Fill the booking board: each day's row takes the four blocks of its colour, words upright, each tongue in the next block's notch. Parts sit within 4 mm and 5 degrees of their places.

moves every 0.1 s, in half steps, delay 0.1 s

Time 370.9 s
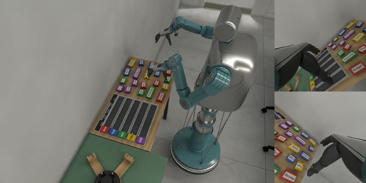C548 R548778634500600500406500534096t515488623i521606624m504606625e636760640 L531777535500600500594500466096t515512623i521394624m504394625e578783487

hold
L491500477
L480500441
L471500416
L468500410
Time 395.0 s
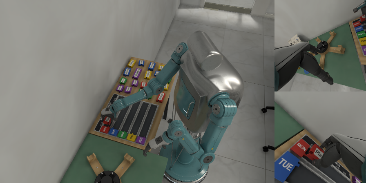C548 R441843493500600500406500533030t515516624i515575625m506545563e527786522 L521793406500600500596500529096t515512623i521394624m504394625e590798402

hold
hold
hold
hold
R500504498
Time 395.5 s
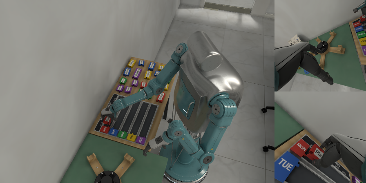C548 R441842493500600500406500533030t515516624i515575625m506545563e528787521 L521792406500600500596500529096t515512623i521394624m504394625e590799402

R498508498
R498512498
R498512498
R498510498e492496505
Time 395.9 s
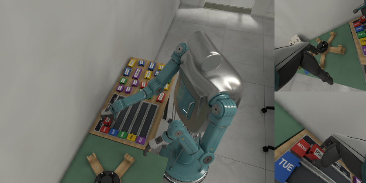C548 R441844492500600500406500533030t515516624i515575625m506545563e527786521 L521792406500600500596500529096t515512623i521394624m504394625e590799402

R496510498e490494507
R496512500e490494505
R498512500e494496504
R500512500e496496502
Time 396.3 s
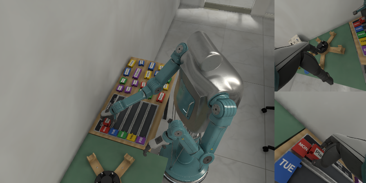C548 R440847492500600500406500533030t515516624i515575625m506545563e525785522 L521793406500600500596500529096t515512623i521394624m504394625e589799402

R500512500e496496502
R500510500
R500508500
R500506500
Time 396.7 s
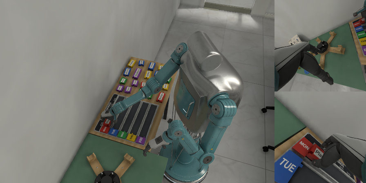C548 R440849492500600500406500533030t515516624i515575625m506545563e524785522 L521792406500600500596500529096t515512623i521394624m504394625e590799402

R500506498e492494503
R500510498e492492505
R500510500
hold
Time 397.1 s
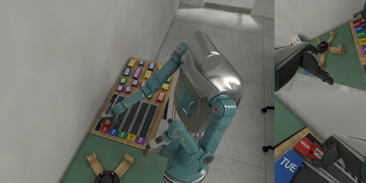C548 R440851492500600500406500533030t515516624i515575625m506545563e523783522 L521792406500600500596500529096t515512623i521394624m504394625e590799402

hold
Rt501513498i502487498
Rt500505500i500495500
Rt500499500i500501500
Rt500499500i500501500
Rt500498500i500502500
Rt500498500i500502500
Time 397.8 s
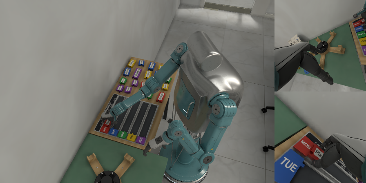C548 R440851492500600500406500533032t515514625i515577625m506545563e523783522 L521792406500600500596500529096t515512623i521394624m504394625e590799402

Rt500497500i500503500
Ri500504500
hold
Ri500501500
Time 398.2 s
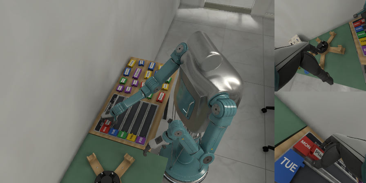C548 R440851492500600500406500533035t515512625i515580625m506545563e523783522 L521792406500600500596500529096t515512623i521394624m504394625e590799402

R500500500t500498500
R500494500
R500486500t500497500
Rt500499500m500500501
R500496500t500501500m500499505
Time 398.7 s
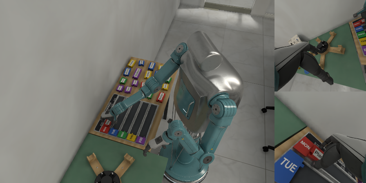C548 R440849492500600500406500533038t515510624i515580625m506545563e523784523 L521792406500600500596500529096t515512623i521394624m504394625e590799402

Rt500502500m500498507
Rm500499507
Rm500500506
R500496500 L500496500
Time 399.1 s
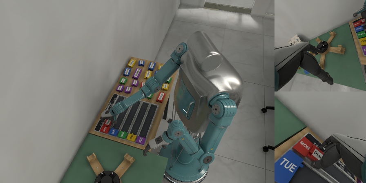C548 R440849492500600500406500533036t515511625i515580625m506543570e523784523 L521792406500600500596500529096t515512623i521394624m504394625e590799402

R498482500m500500503e500482500 L500484500e502482496
R498464500t500501500e502462494 L500466500e504464494
R500450500m500500501e507450492 L502450500e503450492
R502448500e508452493 L502446500e499448492
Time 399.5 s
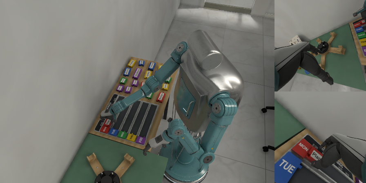C548 R440845492500600500406500533035t515512624i515580625m506543574e524780523 L521789406500600500596500529096t515512623i521394624m504394625e589795401

R500452500e505452492 L500452500e500452494
R500460500e503450492 L498460500e504456496
R500470500e499446490 L498470500e514458499
Re497456492 Le516470499
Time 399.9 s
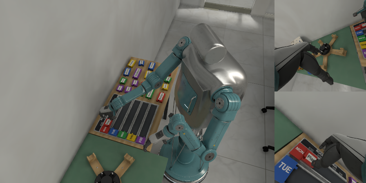C548 R440834492500600500406500533035t515512625i515580625m506543574e524767520 L521778406500600500596500529096t515512623i521394624m504394625e590782399

hold
L500502500
hold
hold
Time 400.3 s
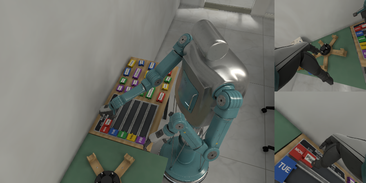C548 R440833492500600500406500533035t515512625i515580625m506543574e524764520 L521777406500600500596500529096t515512623i521394624m504394625e591781399

hold
R521504513
R544508531e547566553
R575512551500502500500e567584586
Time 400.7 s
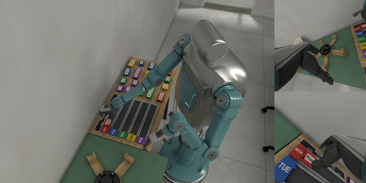C548 R443834493500600500406500533035t515512625i515580625m506543574e529771524 L521777405500600500596500529096t515512623i521394624m504394625e591781399

R598514560e573578609
R612518565e572560627
R618518568e574542621
R618518570500502498500e590534600
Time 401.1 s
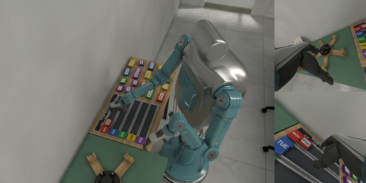C548 R460836504499600500406499534035t515512625i515580625m506543574e540782542 L521777406500600500596500529096t515512623i521394624m504394625e591781399

R618514572
R616510574
R614508573500502500500
R614508573500504500500
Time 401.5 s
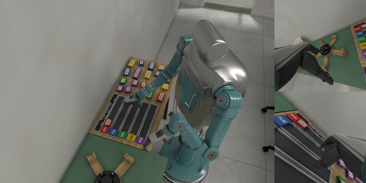C548 R485839519500600500406500534035t515512625i515580625m506543574e561788562 L521777406500600500596500529096t515512623i521394624m504394625e591781399

R616508572e593474582
R616506572e589462584
R614504571e589450580
R614506571500502498500e588442572
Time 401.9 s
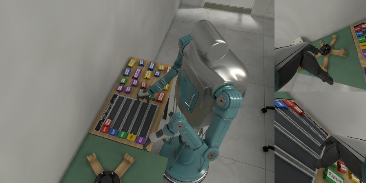C548 R509840534499600500407500536035t515512625i515580625m506543574e581783580 L521777406500600500596500529096t515512623i521394624m504394625e591781399

R614512569e580434565
R604522563502502500500e569436553
R591528556502502500500e547442543
R567528542e528458530
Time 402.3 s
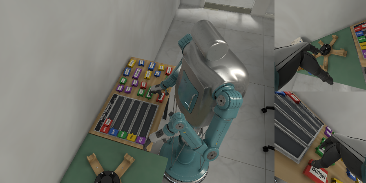C548 R532843548500600500407500537035t515512625i515580625m506543574e598769594 L521777406500600500596500529096t515512623i521394624m504394625e591781399

R544522529e517474517
R523512514
hold
hold
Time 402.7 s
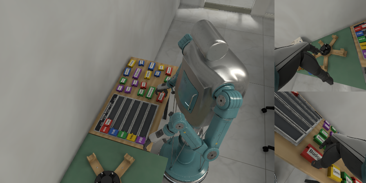C548 R543847555500600500407500537035t515512625i515580625m506543574e603763598 L521777406500600500596500529096t515512623i521394624m504394625e591781399

hold
hold
R498508500
R496516500498502500500
R496520498
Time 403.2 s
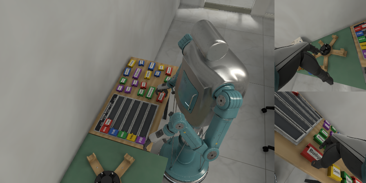C548 R543848555500600500407500537035t515512625i515580625m506543574e603763598 L521777406500600500596500529096t515512623i521394624m504394625e591781399

R498520500
R500518500
R502516500
R500510500
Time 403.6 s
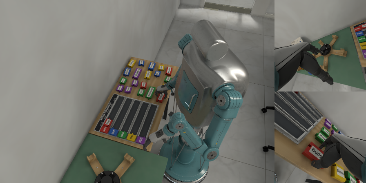C548 R542852554500600499407500538035t515512625i515580625m506543574e603765596 L521777406500600500596500529096t515512623i521394624m504394625e591781399

R500504500
hold
hold
Rt500505500i500495500
hold
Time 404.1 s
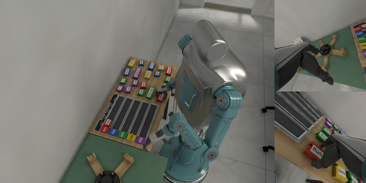C548 R542853554500600499407500538035t515513625i515580625m506543574e603766595 L521777406500600500596500529096t515512623i521394624m504394625e591781399

Ri500495500
Rt500502500
Rt501508499i501492499m500500498
Rt501514498i502486498m500500497
R500488500t501515497i502485497m500500497
R500466500t501516497i502483497m500500497
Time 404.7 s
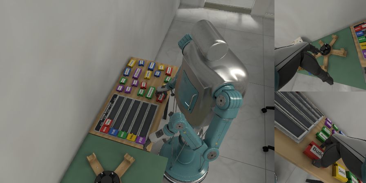C548 R542853554500600499407500538029t515516624i515576626m506543572e603766595 L521777406500600500596500529096t515512623i521394624m504394625e591781399

R492452497m500500497e493484518
R475450488m500500497
R446458474m500500497
R410466460500498500500
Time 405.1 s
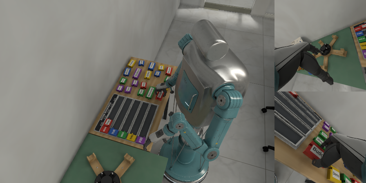C548 R539844553500600499407500538029t515516624i516576625m506543569e601764598 L521777406500600500596500529096t515512623i521394624m504394625e591781399

R389476449m500500497e424564461
R379486444502498500500e411566450
R377492442500498500500m500500497
R377492442500498500500
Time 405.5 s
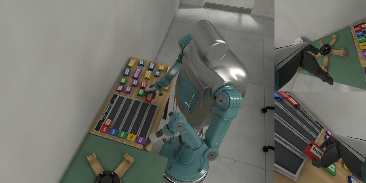C548 R516839542500600500407500537029t515516624i516576625m506543565e587775591 L521777406500600500596500529096t515512623i521394624m504394625e591781399

R377492442500498500500
R375492442500498500500i501484497m500501499e400530431
R375492444e398516431
R377492444500498502500
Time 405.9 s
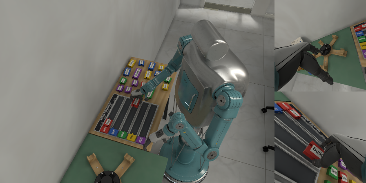C548 R490838530501600500406501535029t515516624i515576625m506544563e567784576 L521777406500600500596500529096t515512623i521394624m504394625e591781399

R377492444500496502500
R377492442
R381492444
R391492449498498502500
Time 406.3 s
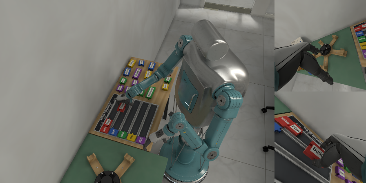C548 R464837518501600501406500534029t515516624i515576625m506544563e546784559 L521777406500600500596500529096t515512623i521394624m504394625e591781399

R414494460
R442496474
R467498486
hold
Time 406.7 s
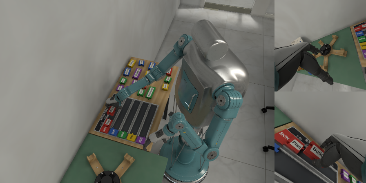C548 R448836511501600500406501533029t515516624i515576625m506544563e532777545 L521777406500600500596500529096t515512623i521394624m504394625e591781399

R496500498
hold
hold
hold
R500512502e507516492 L500510500e500510496
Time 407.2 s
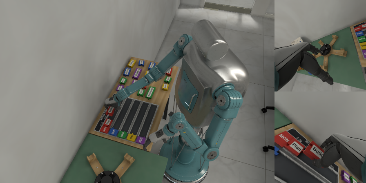C548 R447836510500600500406500533029t515516624i515576625m506544563e530776543 L521777406500600500596500529096t515512623i521394624m504394625e591781399

R500528502e515538479 L500526500e501524492
R502540500e522554471 L500540500e499536490
R500536498e520554469 L500538498e497536490
R500524500e518538469 L500524500e497524492
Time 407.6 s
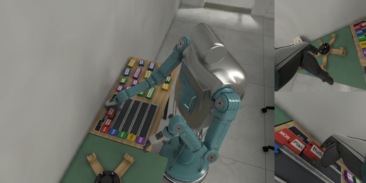C548 R447843511500600500406500533029t515516624i515576625m506544563e534785538 L521784405500600500596500529096t515512623i521394624m504394625e592787398

Re514516475 Le498508494
hold
hold
hold
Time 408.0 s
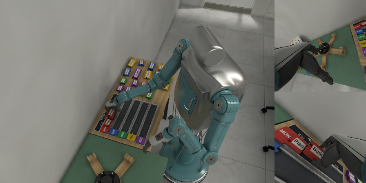C548 R447844511500600500406500533029t515516624i515576625m506544563e536788535 L521785406500600500596500529096t515512623i521394624m504394625e591788397

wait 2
R500502500500498500500
R500506500
R500510500e495498508
R500512498e493498508
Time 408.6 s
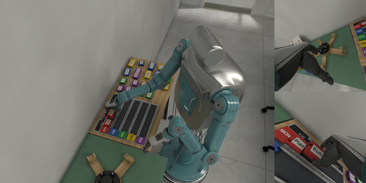C548 R447845511500600500405500532029t515516624i515576625m506544563e535787536 L521785406500600500596500529096t515512623i521394624m504394625e591788397

R500512500e496498506
R500512500e496498504
R500510500
R500512500
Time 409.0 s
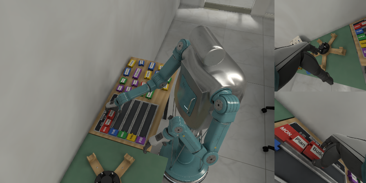C548 R447847511500600500405500532029t515516624i515576625m506544563e535787537 L521785406500600500596500529096t515512623i521394624m504394625e591788397

R500512500
R498510498
R498510500
R500512500
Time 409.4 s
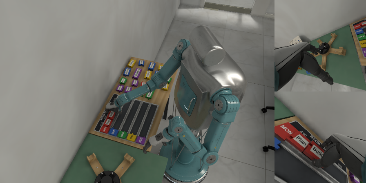C548 R447850510500600500405500532029t515516624i515576625m506544563e534787536 L521785406500600500596500529096t515512623i521394624m504394625e591788397

R500510500
hold
hold
Rt501514498i502486498
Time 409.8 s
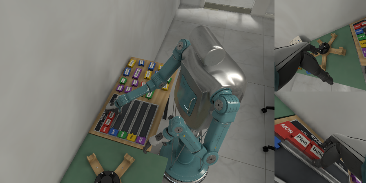C548 R447851510500600500405500532029t515516624i515576625m506544563e534786536 L521785406500600500596500529096t515512623i521394624m504394625e592788397

Rt500506499i501494499
Rt500499500i500501500
Rt500499500
Rt500499500i500502500
R500502500t500498500i500503500
Rt500498500i500504500
